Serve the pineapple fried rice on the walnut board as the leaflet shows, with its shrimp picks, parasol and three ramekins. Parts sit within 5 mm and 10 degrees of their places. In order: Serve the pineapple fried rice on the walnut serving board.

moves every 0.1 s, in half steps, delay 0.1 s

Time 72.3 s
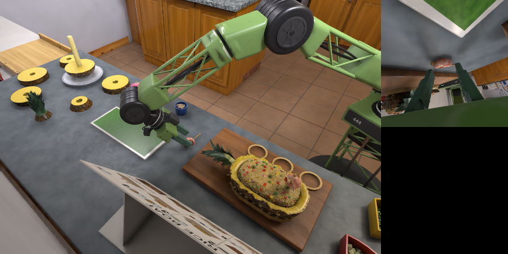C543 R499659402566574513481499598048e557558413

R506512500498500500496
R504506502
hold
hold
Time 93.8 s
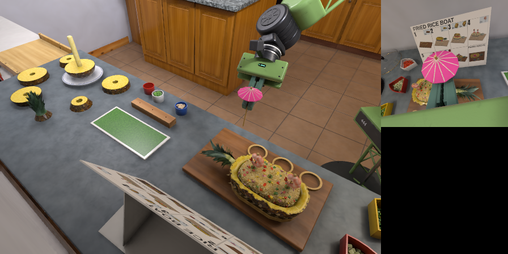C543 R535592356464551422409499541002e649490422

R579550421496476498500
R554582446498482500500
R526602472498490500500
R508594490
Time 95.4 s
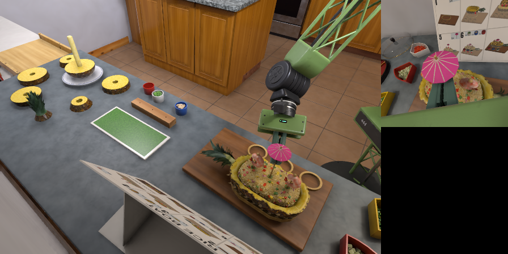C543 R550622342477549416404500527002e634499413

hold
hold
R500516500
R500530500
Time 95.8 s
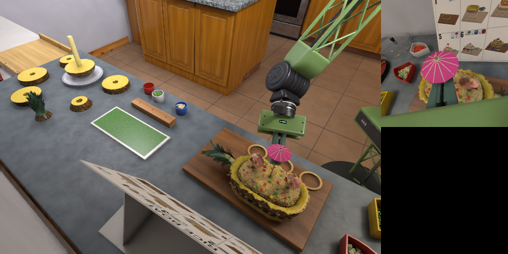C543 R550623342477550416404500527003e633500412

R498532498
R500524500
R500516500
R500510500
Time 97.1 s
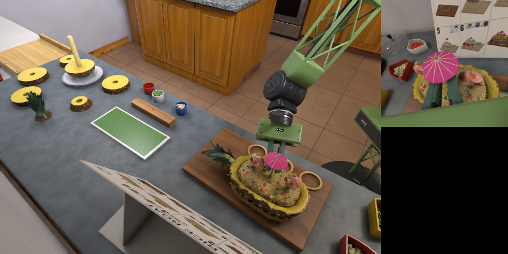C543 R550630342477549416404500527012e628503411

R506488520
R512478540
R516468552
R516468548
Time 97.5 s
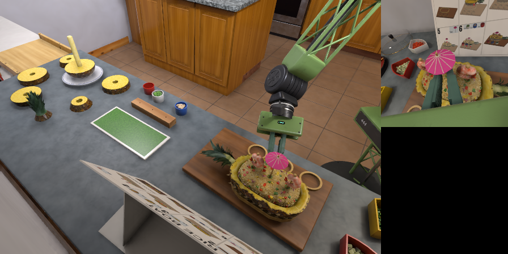C543 R552626349476549416404500527012e632500416

R512456544
R510444536
R506442522
R504448510
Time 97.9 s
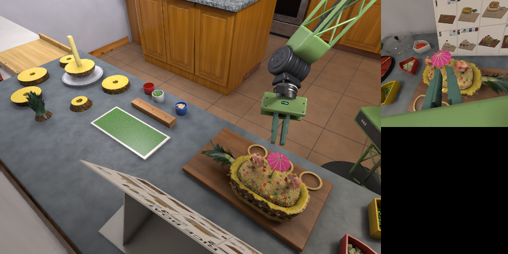C543 R555615356476549416404500527012e641494422

R500470502
R500490500
hold
hold
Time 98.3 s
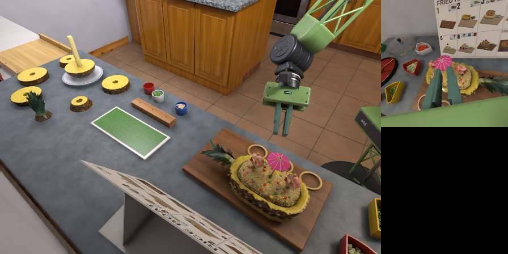C543 R555611357477549416404500527012e644492423

B500500501
B500500506
B500500513
B500500514
hold
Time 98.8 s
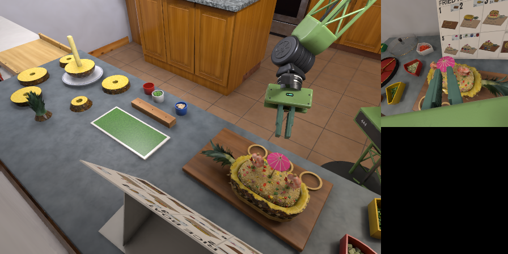C543 R557611352479549416403500525012e645492420

hold
hold
hold
hold
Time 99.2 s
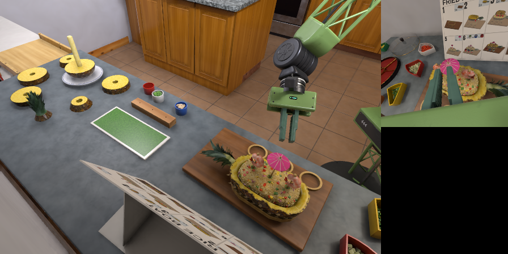C543 R557611351479549416403500524012e645492420

R488504514504500500505
R476510530508500498500
R464516544512500498500
R454522556514500498506
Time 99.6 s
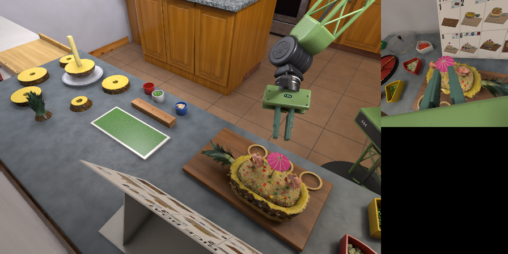C543 R553613356480554418403499524017e642493422

R439526572518498496500
R427530587522498496506
R423534593524500496500
R423534595526500496505
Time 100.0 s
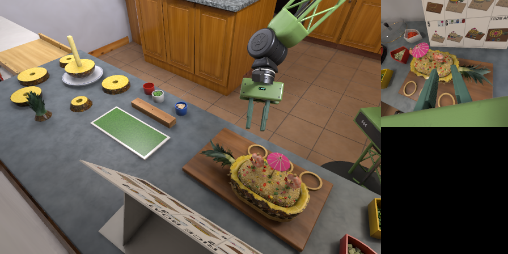C543 R538619374482566427403499522029e633498428

R423532595526500494500
R421532593526500494506
R421534593526498496500
R423532593524498496506
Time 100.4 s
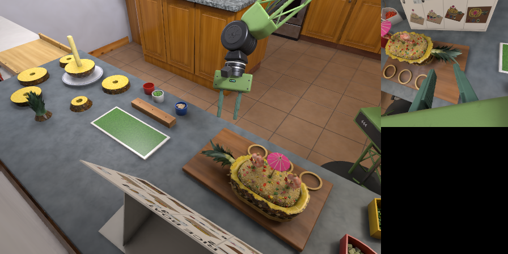C543 R521626394486579441402498521039e622505434

R423530597524500496500
R423532595526500496506
R421532595526498494500
R421532595524498494506
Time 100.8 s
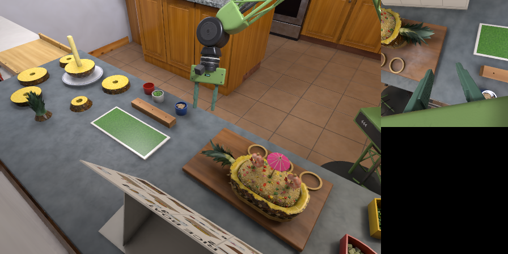C543 R504633415490589456402498519050e609516440

R423532595524498496500
R423530593526498496506
R423530593526498496500
R423530595526498494505
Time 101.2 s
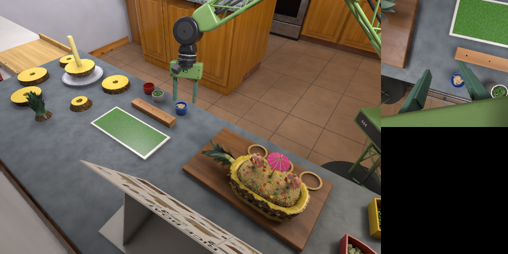C543 R488639436494596472402498517062e596529446

R423528595524498494500
R421530593524498496505
R427528589524498496500
R437524580522498496500
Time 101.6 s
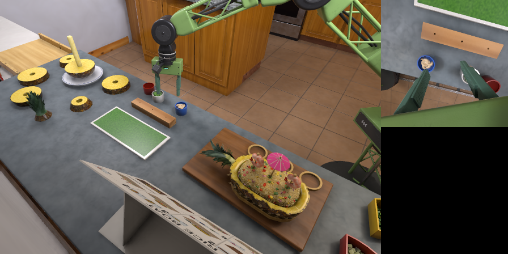C543 R470645459499600492401500515071e582547451

R454518556516500498500
R468512536510500498503
R478506524508498498500
R482510522506498498500
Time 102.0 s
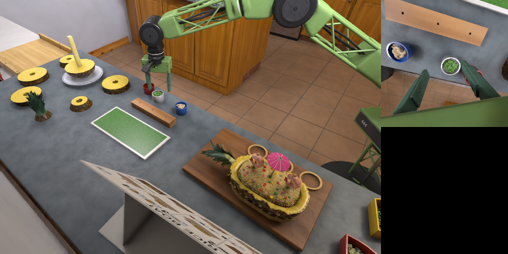C543 R463648466500600498401500515074e575559454

R490504514504500500500
hold
hold
hold
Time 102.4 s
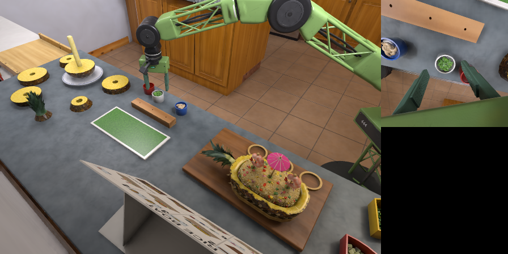C543 R462648468500600500401500515074e574561454

R498526500
R496548500
R496556500
R500542500
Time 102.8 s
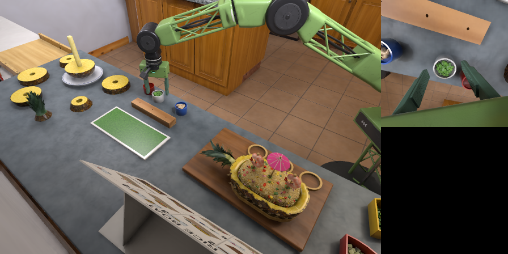C543 R461656468500600500401500515074e572564454

R502528500
R500516500
R500504500
R500502500500500500460
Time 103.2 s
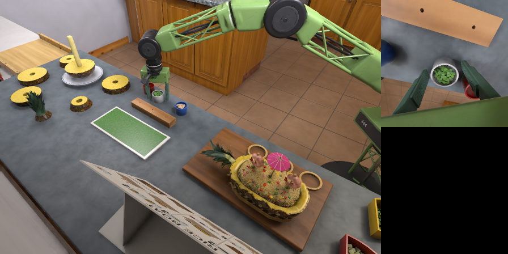C543 R461660468500600500401500515074e572565454

R500500500500500500460
R500500500500500500460
R500500500500500500460
R500500500500500500460
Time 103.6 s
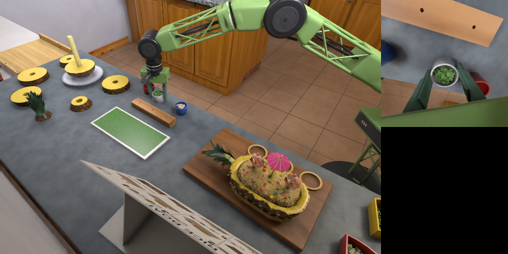C543 R461660468500600500401500515051e572565454

R500500500500500500490
R500496500500500500490
R500478500500500500490
R500460500
R500452500
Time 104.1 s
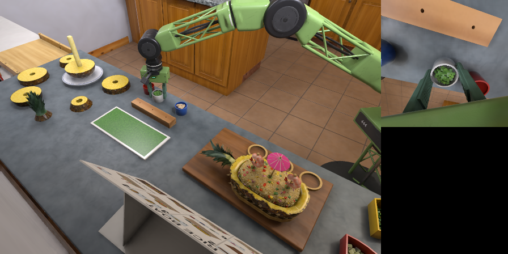C543 R461657468500600500401500515051e572564454

R500458500
R500474500
R500490500
hold
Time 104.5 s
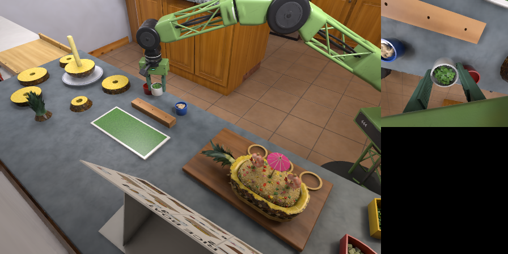C543 R461650468500600500401500515051e573562454

hold
R524490478500504500500
R548482456500510500500
R572476433500516502500
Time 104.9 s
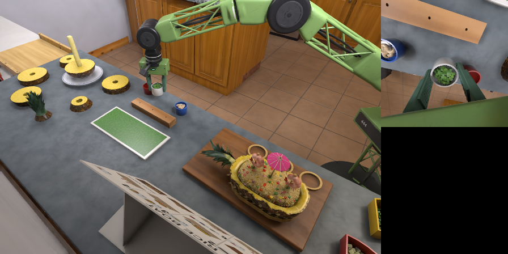C543 R465650465500600500401500517051e577555452

R585488423500520500500
R595492417500520498500
R595492415500520498500
R595496415500522498500
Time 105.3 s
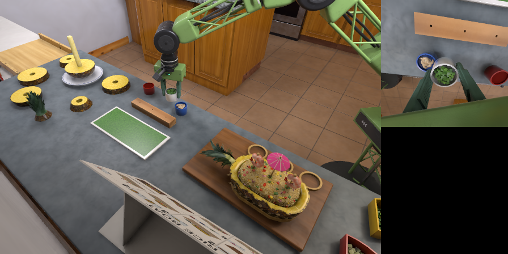C543 R483647448499600500405499531051e591535442

R597496413498522500500
R597498415498520500500
R595498415500520498500
R593498415500522498500
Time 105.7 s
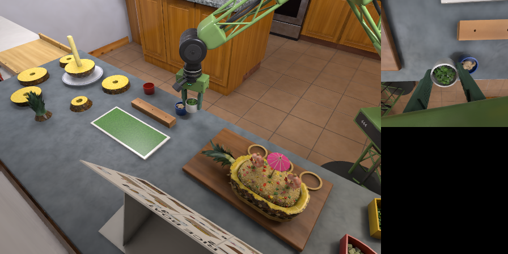C543 R507647428499600500412499547051e604520431

R595498415500522498500
R595498415498520498500
R593500413498520498500
R595502415500522500500
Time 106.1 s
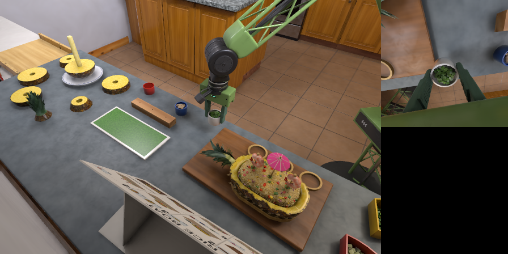C543 R525647412500600500419500559051e616510421

R595502415500522500500
R593504417500520498500
R589508421500518498500
R572514435498516500500
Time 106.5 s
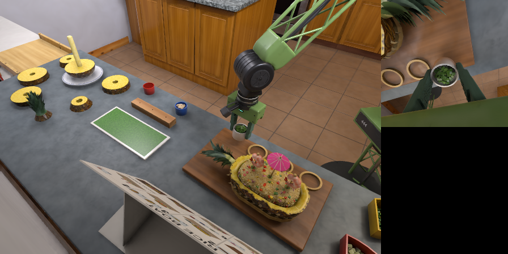C543 R548648392499600501431499572051e628503412

R550516452498512500500
R526512474
hold
hold
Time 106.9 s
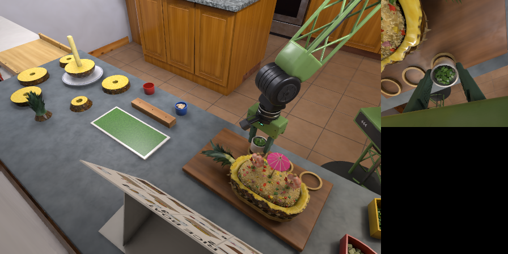C543 R555650385499600500435500576051e630502408

hold
R498508500
R498518500
R498522500
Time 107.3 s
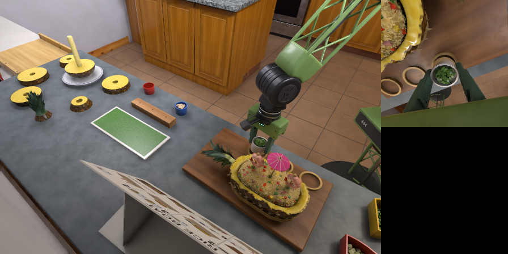C543 R555652385499600500435500576051e629503408

R500518500
R500512500
R500506500
R500502500
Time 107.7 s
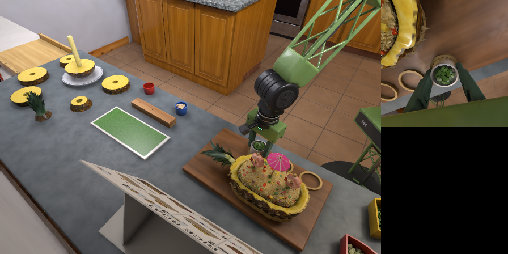C543 R554655385499600500435500576051e627504407

hold
hold
hold
R500500500500500500514
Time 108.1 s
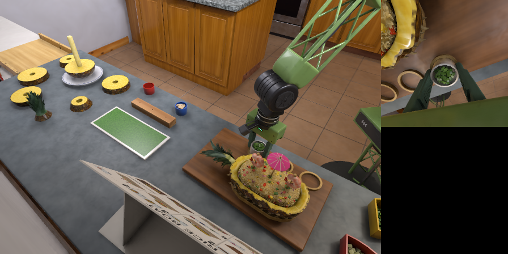C543 R554655385499600500435500576051e627504407

R500500500500500500511
hold
hold
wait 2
R500472500
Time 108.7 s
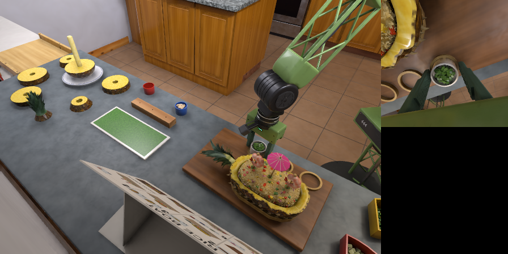C543 R554655385499600500435500576062e627504407

R494446506500500500504
R472442528500498500500
R444462552500496498500
R426480569500494498500
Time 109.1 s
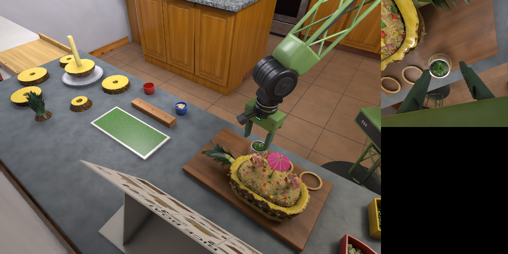C543 R548645391500600500434500575066e630502412

R419490575500494500500
R413496577500492500500
R413500579500492500500
R415500579502494502505
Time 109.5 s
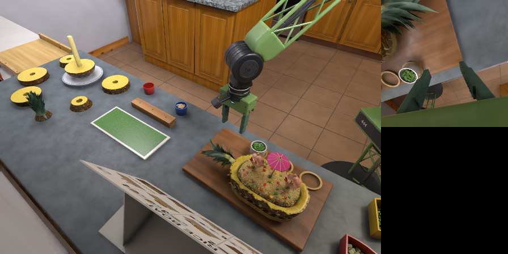C543 R528644410501600499430501571066e619508421

R415500579502494502504
R413502579500492502500
R413504579500492500500
R415504579500494500500
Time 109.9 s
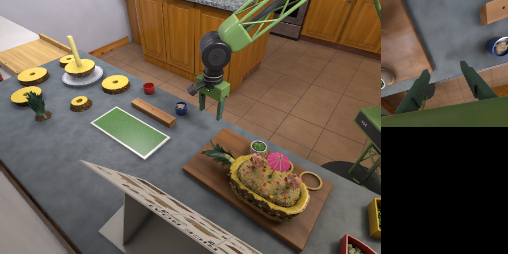C543 R511644424501600500426501567070e608517430

R415506579502494502503
R417510577502492502500
R424514569500492502500
R438520558
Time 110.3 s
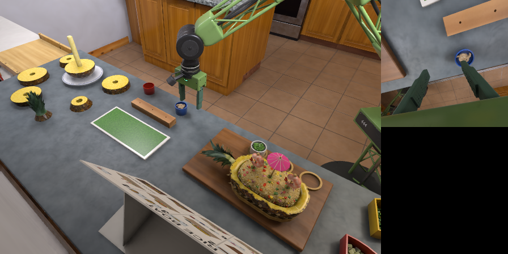C543 R494645441500600500423500563073e596529439

R456520540500498500500
R478514520502498500500
R494506508502498502504
R500498500500500502500
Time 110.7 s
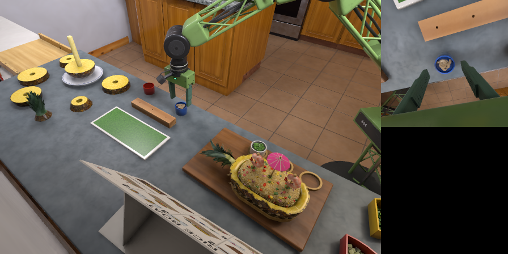C543 R488648446500600500422500562075e591534442

hold
R500502498500500500497
hold
hold
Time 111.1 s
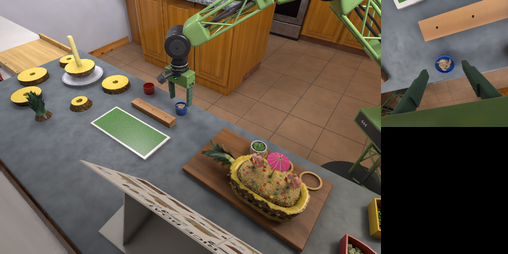C543 R488648446500600500422500562077e591534442

R500500500500500500507
hold
R500504500
R500526502
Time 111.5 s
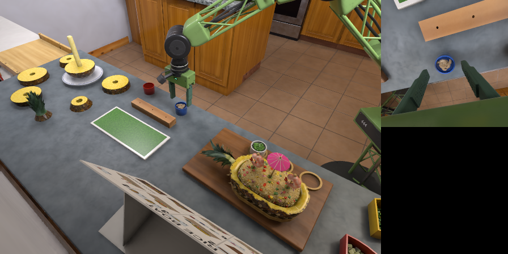C543 R488649446500600500422500562074e591534442

R500546502
R500552502
R500542500
R500528500
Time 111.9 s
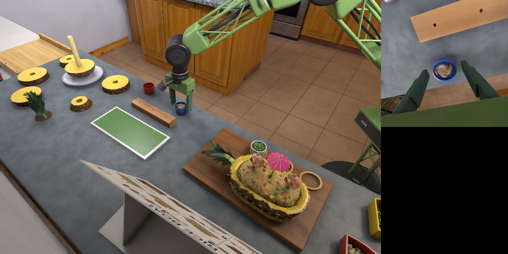C543 R488658446500600500422500562074e588538442

R500516500
hold
hold
R500500500500500500460
R500500500500500500460
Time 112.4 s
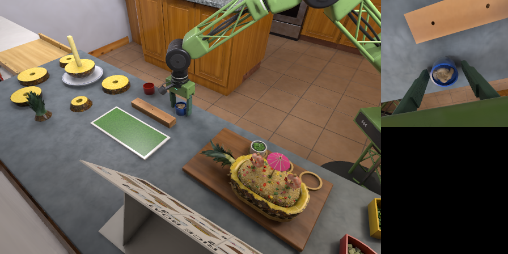C543 R488660446500600500422500562074e588539442

R500500500500500500460
R500500500500500500460
R500500500500500500460
R500500500500500500490
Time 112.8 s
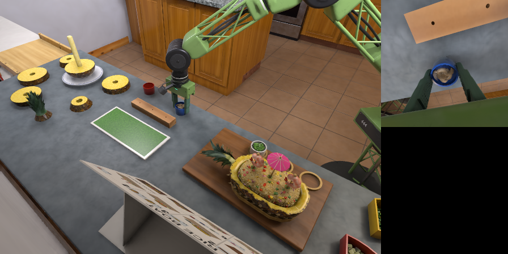C543 R488660446500600500422500562051e588539442

R500496500500500500490
R500480500500500500490
R500460500
R500452500
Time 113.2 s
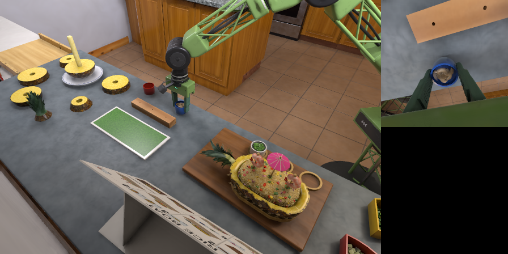C543 R488656447500600500422500562051e589537442

R500458500
R500474500
hold
hold
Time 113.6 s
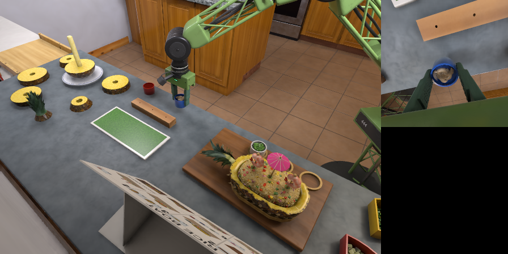C543 R488650447500600500422500562051e591535442

hold
R514474486
R532448468
R550436442
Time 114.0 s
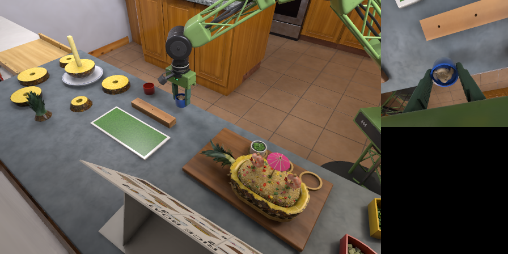C543 R491645443500600500422500562051e595530440

R561448422
R567468406
R571486401
R573500397500502498500
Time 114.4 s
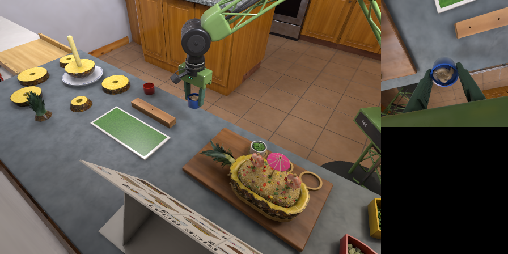C543 R505638425499600500422499562051e606518430

R579500399
R585498405
R587498409498500500500
R593498415
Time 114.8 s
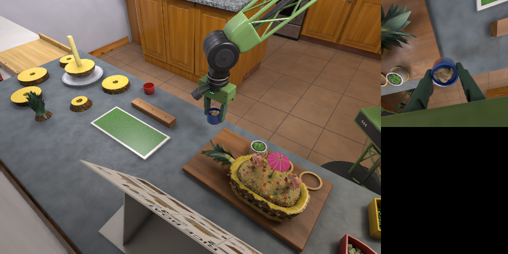C543 R523638404499600500422499563051e618509419

R599500419
R603498425
R604498431
R608498437
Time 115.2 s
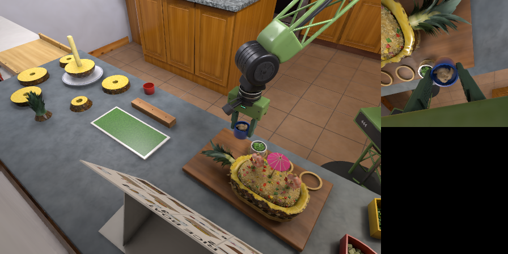C543 R545638387499600500422499563051e632501411

R610504439500502498500
R600526441
R584550447
R560558458
